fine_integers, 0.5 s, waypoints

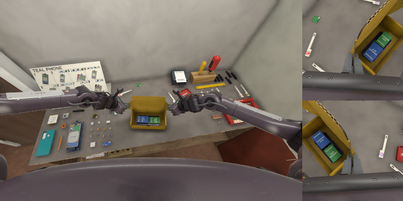R 488 -111 940, 39 41 -82, 76 -65 4, 3. L 497 142 940, 36 -44 -83, -80 -60 -3, 3. Base. Head 0 57. Camera 125 0 1580, 54 0 -84, 0 -100 0
48835,-11121,94023,-25488,-11880,-8126,298,49674,14167,94012,24903,-12652,7913,296,0,0,0,-4,10000

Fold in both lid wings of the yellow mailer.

47035,-9242,93740,-27873,-2979,-12236,15,47657,12394,93681,27538,-3925,12099,4,2,-13,2,19,10000
